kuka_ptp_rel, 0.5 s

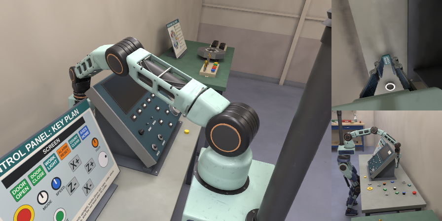R joints 16 70 -19 55 21 59 47, 626 -274 823, -1 0 -100, -99 -14 1, 23. Torso joints 390. Base. Camera 68 563 1480, 20 -86 -47, -96 -28 9

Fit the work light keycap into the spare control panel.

PTP_REL {A1 -0.25, A2 -4.18, A3 -0.54, A4 1.20, A5 -0.63, A6 2.30, A7 -0.02}
GRIP(13.8)
